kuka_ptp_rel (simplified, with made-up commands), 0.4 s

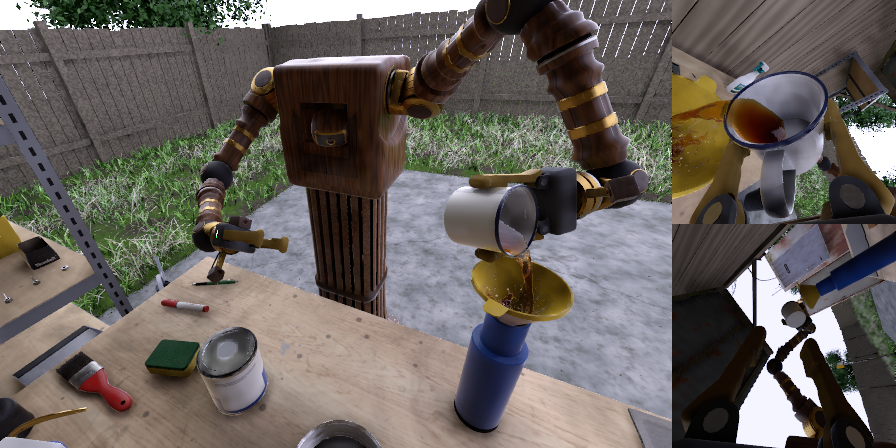R joints 47 17 119 74 -17 -41 -153, 521 90 276, 10 96 26, -73 25 -64, 45. L joints 133 30 -42 97 -88 102 -79, 473 437 377, 70 -71 -6, -18 -26 95, 84. Torso joints 594. Camera 867 434 590, -74 -43 -52, -47 88 -6

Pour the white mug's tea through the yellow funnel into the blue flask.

L: PTP_REL {A1 0.81, A2 3.00, A3 2.27, A4 -1.29, A5 -1.42, A6 -1.27, A7 6.42}
L: GRIP(60.0)
